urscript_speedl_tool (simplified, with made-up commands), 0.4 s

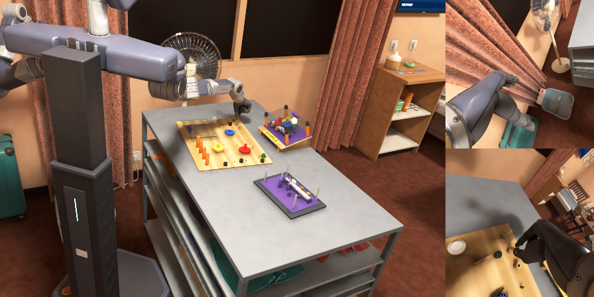R 169 865 1767, 0 100 0, 55 0 83, 0, tips 15 37 124, 16 54 126, 7 44 69, -10 40 61, -21 40 55. L -734 600 1650, 0 100 0, -28 0 -96, 96, tips 15 12 123, 21 -106 124, 4 -106 125, -13 -107 122, -28 -104 102. Base. Camera 924, 5 52 86, 99 -10 0

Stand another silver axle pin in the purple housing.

right: speedl(in_tool([-0.040, -0.034, -0.099, 0.00, 0.00, 0.06]), a=5)
right: rq_move(254)
right: set_thumb([0.000, 0.000, 0.000])
right: set_index([0.000, 0.000, 0.000])
right: set_middle([0.000, 0.000, -0.003])
right: set_ring([0.000, 0.000, 0.000])
right: set_little([0.000, 0.000, 0.000])
left: speedl(in_tool([0.000, 0.000, 0.000, 0.00, 0.00, 0.00]), a=5)
left: rq_move(0)
left: set_thumb([0.000, 0.000, 0.000])
left: set_index([0.000, 0.000, 0.000])
left: set_middle([0.000, 0.000, 0.000])
left: set_ring([0.000, 0.000, 0.000])
left: set_little([0.000, 0.000, 0.000])
set_base([0.000, 0.000, 0.000])
